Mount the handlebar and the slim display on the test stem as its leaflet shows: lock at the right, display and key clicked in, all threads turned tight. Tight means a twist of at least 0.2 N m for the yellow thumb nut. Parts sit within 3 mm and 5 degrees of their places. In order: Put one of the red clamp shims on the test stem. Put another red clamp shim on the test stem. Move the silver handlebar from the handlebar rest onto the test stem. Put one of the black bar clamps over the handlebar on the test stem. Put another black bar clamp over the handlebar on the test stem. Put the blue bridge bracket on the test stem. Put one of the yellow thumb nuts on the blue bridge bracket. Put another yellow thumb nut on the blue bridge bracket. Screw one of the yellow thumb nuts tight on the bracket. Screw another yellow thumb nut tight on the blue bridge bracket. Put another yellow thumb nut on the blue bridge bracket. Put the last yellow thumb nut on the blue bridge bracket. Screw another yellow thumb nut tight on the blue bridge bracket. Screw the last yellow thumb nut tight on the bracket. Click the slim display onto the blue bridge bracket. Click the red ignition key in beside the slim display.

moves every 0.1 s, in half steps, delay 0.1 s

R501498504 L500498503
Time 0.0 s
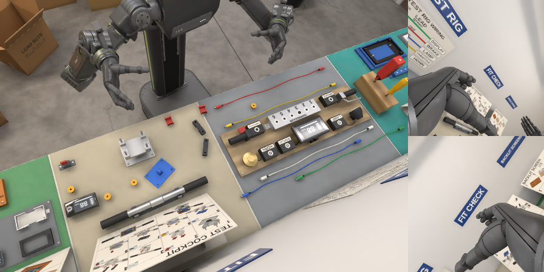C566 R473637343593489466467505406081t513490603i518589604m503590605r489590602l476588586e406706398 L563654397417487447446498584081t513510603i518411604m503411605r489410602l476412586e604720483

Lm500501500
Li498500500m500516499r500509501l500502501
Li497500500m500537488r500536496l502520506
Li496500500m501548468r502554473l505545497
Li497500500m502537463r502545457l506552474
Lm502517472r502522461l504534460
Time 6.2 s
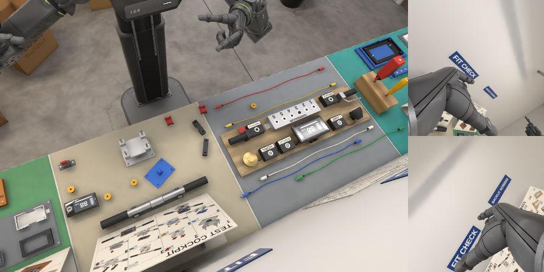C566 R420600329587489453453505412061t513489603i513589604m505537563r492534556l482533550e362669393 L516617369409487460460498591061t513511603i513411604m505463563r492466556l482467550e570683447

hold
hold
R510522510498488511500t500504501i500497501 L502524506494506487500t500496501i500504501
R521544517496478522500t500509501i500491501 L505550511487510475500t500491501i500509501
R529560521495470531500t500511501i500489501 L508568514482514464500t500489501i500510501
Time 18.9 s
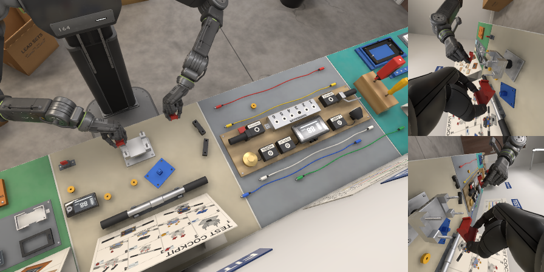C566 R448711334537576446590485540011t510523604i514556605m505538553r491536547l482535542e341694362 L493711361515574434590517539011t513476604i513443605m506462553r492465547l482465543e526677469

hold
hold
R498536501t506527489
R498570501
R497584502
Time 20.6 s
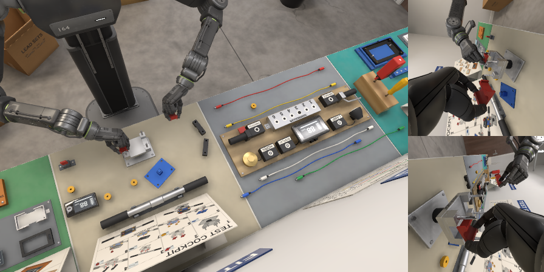C566 R448727334538577448589486543012t513523604i514556605m505538553r491536547l482535542e340696364 L493711361515574434590517539011t513476604i513443605m506462553r492465547l482465543e526677469

R501504502
R502500503500500500500
R503502505
R501502504
R495504503501500502500
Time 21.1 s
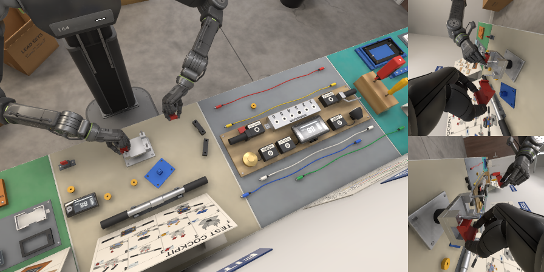C566 R449728334538577449588485544012t513523604i514556605m505538553r491536547l482535542e341695363 L493711361515574434590517539011t513476604i513443605m506462553r492465547l482465543e526677469

R494504502504500502500
R496504501511500505500
R497502500515500507500
R500502500513500508500
R502500503509500509500
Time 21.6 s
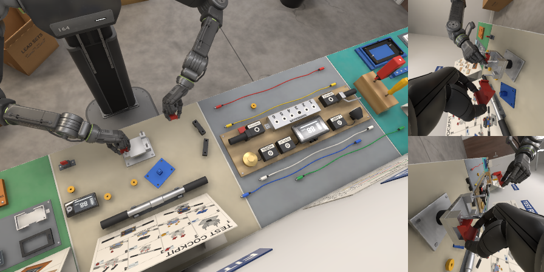C566 R449729334536581454589485543012t513523604i513556605m505538553r491536547l482535542e341695362 L494711361515574435590517539011t513476604i513443605m506462553r492465547l482465543e526677469

R504500502508500514500
R503502500507500520500 Lt502474490i504528488r499499500
R503504500503502522500
R503504500499502520500t505527489
R501502502499500513500
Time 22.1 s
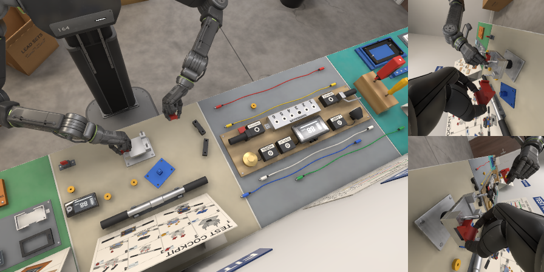C566 R449730334525587458590495542012t513523604i514556605m505538553r491536547l482535542e346694359 L493711361515574435590517539011t512477604i514443605m506462553r491464547l482465543e526677469

R498500501500500507500
hold
hold
hold
R498504501 Lt505473489
R498510501502500499500
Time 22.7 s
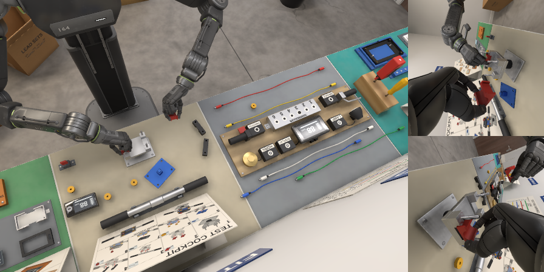C566 R449731334521588458591499542012t514523604i514556605m505538553r491536547l482535542e348694358 L493711361515574434590517539011t512477604i514444605m506462553r491464547l482465543e526677469

R498514501
R497512502
hold
hold
hold
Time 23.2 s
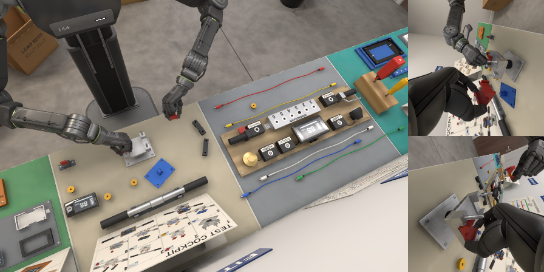C566 R449733334521588458591498542012t513523604i514556605m505538553r491536547l482535542e348694358 L493711361515574434590517539011t513477604i514444605m506462553r491464547l482465543e526677469

hold
R497504502489500491500
R496506505480500485500
R495504506480500485500
hold
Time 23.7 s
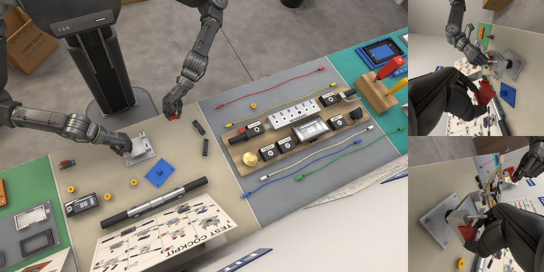C566 R449733334525585454591497542012t514523604i514556605m505538553r491536547l482535542e346695360 L493711361515574434590517539011t513477604i514444605m506462553r491464547l482465543e526677469

hold
R498502501
hold
Rt504521493i503479492
Rt501507498i500493498
Rt500499500i500501500
Rt500499500
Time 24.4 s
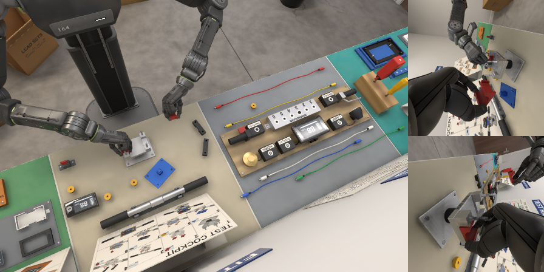C566 R449733334528582450590496543013t513522604i514557605m505538553r491536547l482535542e345696362 L493711361515574434590517539011t513477604i514444605m506462553r491464547l482465543e526677469

Rt500498500i500501500
Rt501498500i500502500
Rt501494500i500506500m500500501r500499501l500499501
Rt501493500i500507500m500499505r500499504
Rt500495500i500504500r500499503l500499504 Lt505473489
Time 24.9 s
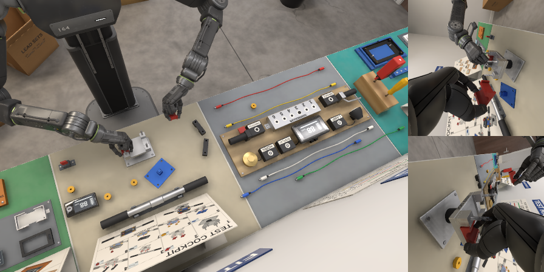C566 R449734334528582450590496543020t513517604i513562605m505538553r492535548l482535543e345696362 L493711361515574434590517539011t513477604i514444605m506462553r491464547l482465543e526677469

Ri499501500m500500505r500499506l500499503
Rm500500505l501499505
Rr500499504
R498494501m500499503r500500502l501500503 L493500497
R498478501m500500502 L469512480503500500500
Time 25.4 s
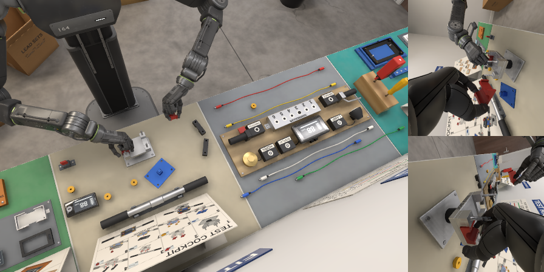C566 R449734334528582450590496543024t513514604i512564605m505537561r492534554l482533549e345696362 L493711361515574435590517539012t516477604i514444605m506462553r491464547l482465543e526677469

R496456501502502499500l500500501 L441524461504498502500
R488430496504508495500 L417536443505498504500
R480410492509514491500 L407538436505496504500t501473489
R470398489514522485500 L404538435507496503500
R465398488517526483500 L410538441
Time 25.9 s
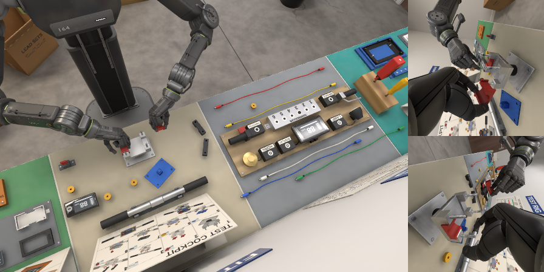C566 R447721333528583451592491537024t513514604i512564605m505537562r492534555l482533550e343694360 L480718350514577437589518541012t516477604i514444605m506462553r491464547l482465543e519689458

R461414486521530481500 L433540456504498502500
R458438485521530481500 L457540474
R458464485521532478500 L480528489
R458482485520532479500
R458494485520532479500
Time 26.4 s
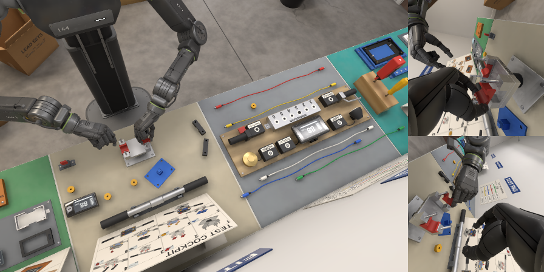C566 R439706330530586458595473513024t513514604i512564605m505537562r492534555l482533550e335691362 L469726342514578439589518543012t516477604i514444605m506462553r491464547l482465543e509699447

R458498485521532481500e471514542
R458500485521532481500 L498500501t500473489
R460500484522532480500
R458500485520532479500
R458498485520532479500 L500498503
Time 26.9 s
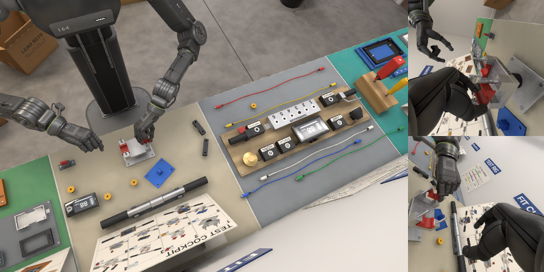C566 R430706326534587465590459485024t513514604i512564605m505537562r492534555l482533550e328693371 L468726342514578439589518543012t514477604i514444605m506462553r491464547l482465543e508699447

R458498485521534481500
R458500485521534481500
R458500485521532481500
R461500486519530482500
R472500491512522486500
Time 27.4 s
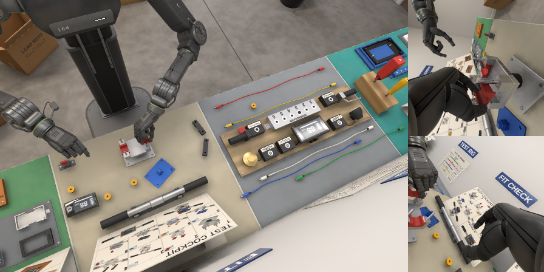C566 R421706323539587470576451457024t513514604i512564605m505537562r492534555l482533550e323696381 L468726343514578439589518543011t513477604i514444605m506462553r491464547l482465543e508699447

hold
hold
hold
hold
Lt504473489
hold
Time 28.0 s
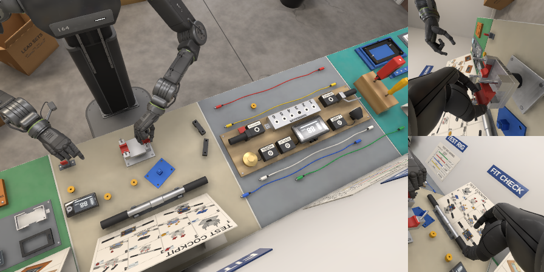C566 R418706321541587471570450450024t513514604i512564605m505537562r492534555l482533550e323698385 L468726342514578439589518543011t513477604i514444605m506462553r491464547l482465543e508699447

R502498503
hold
hold
hold
hold
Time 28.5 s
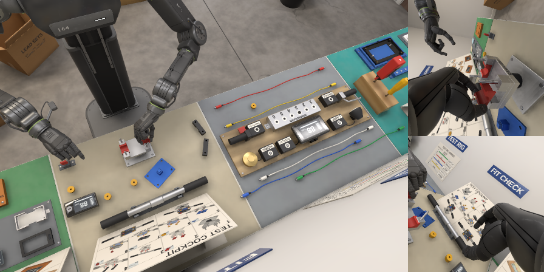C566 R419706322540587471571450450024t513514604i512564605m505537562r492534555l482533550e323698385 L468726343514578439589518543011t513477604i514444605m506462553r491464547l482465543e508699447

L500504503498502497500
L501508502497502495500
L501510502
L501508502
L497504502
L496502501
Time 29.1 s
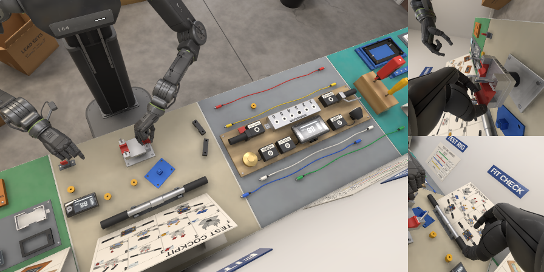C566 R419706322540587471571450450024t513514604i512564605m505537562r492534555l482533550e323698385 L469728342515577438589516542011t513477604i514444605m506462553r491464547l482465543e508699447

L494502502
L497504502
L499504506502500499500
L502504506506500501500
L503502505511500505500
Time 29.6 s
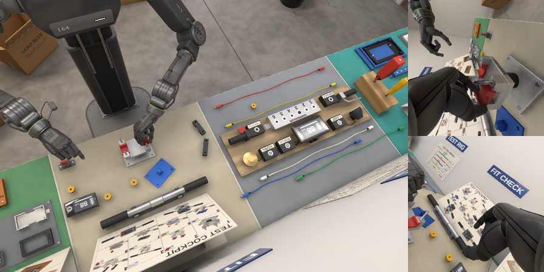C566 R418706322540587471571450450024t513514604i512564605m505537562r492534555l482533550e323698385 L468729343515577438589516542011t513477604i514444605m506462553r491464547l482465543e508700447

L503504500515500507500
L500502500515500504500
R501498504 L497500500513500501500
L496500498515500494500
L496502498519500489500
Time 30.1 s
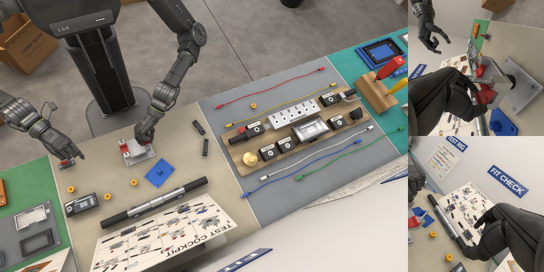C566 R419706322540587471571450450024t513514604i512564605m505537562r492534555l482533550e323698385 L468729342513583446589515543011t513477604i514444605m506462553r491464547l482465543e508699444

L496504498518500487500
L499504498515500487500
hold
hold
L500498503
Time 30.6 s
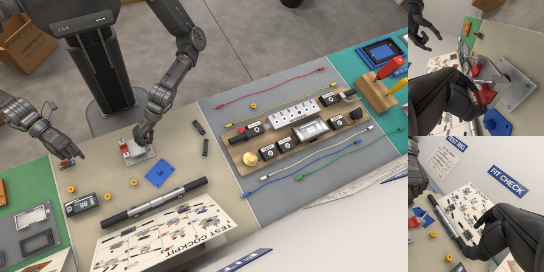C566 R419706322540587471571450450024t513514604i512564605m505537562r492534555l482533550e323698385 L468731342519588456590502544011t513477604i514444605m506462553r491464547l482465543e507698438

hold
hold
L501504502504500502500t504473489
L501510502505500504500
L501514502505500504500
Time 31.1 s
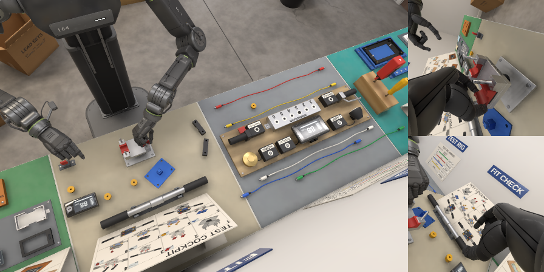C566 R419706322540587471571450450024t513514604i512564605m505537562r492534555l482533550e323698385 L468731342520588457590502544011t514477604i514444605m506462553r491464547l482465543e507698438

L501512502
hold
L500504503
hold
hold
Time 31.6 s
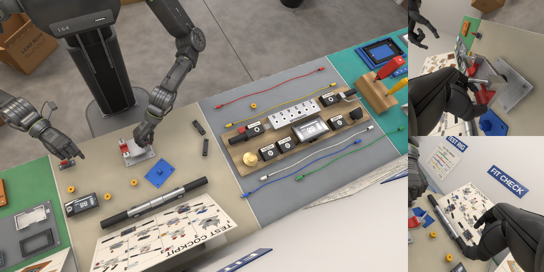C566 R418706322541587471571450450024t513514604i512564605m505537562r492534555l482533550e323698385 L468733342518589459590502544012t514477604i514444605m506462553r491464547l482465543e507698438

hold
R512516475510506500500t500495500i500505500 Lt502486496i501514495
R527534447523514501500 Lt501500500i500501500
R539550424531518503500 Lt500501500i500499500
R544556413534522503500i500502500 L503496500500498500500t500501500i501499500
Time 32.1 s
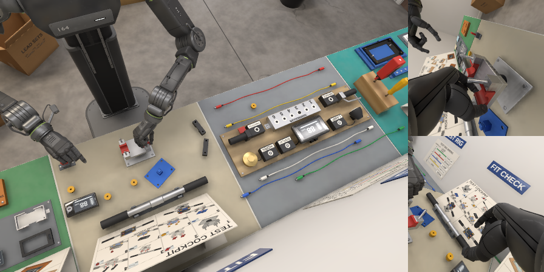C566 R420709318539588474569453445029t513511604i512568605m505537562r492534555l482533550e327700382 L468733342518589459590502544013t514478604i513443605m506462553r491464547l482465543e507698438

R545558410534522503500 L506478498500496503500t500501500i500498500e498502497
R546558409534524503500 L511462495502490506500t500502500i500498500
R546558409536524502500 L521466485505480514500t500509500i500491500m500501504r500502502l500501503
R546558409536524502500 L536482475508470519500t500512500i500487500m500500505r500502503
R545560408534524503500 L544498469509464523500i499491500m500500505r500501505l501502505
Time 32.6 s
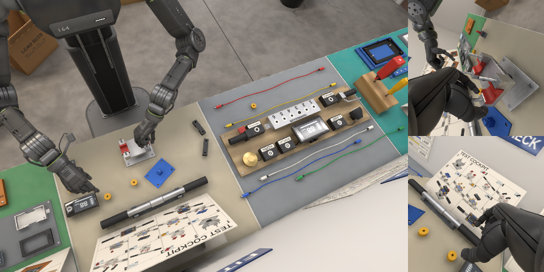C566 R430722299535593493559472424032t513509604i512569605m505537562r492534555l482533550e348703370 L470729341517590461587505549019t513482604i514438605m506462553r491464547l481465543e507698437

R545560408534524503500 L548506467509460523500t499505500i499497500m500500505r500501504l500500503
R543558411531524503500 L548508467509460523500m500501504
R540554421528522502500 L548508467509460523500m500501504r500500502l500500501
R529548443521516502500 L547508470509460523500l501500501
R517544469 L547508470509460523500r500500502
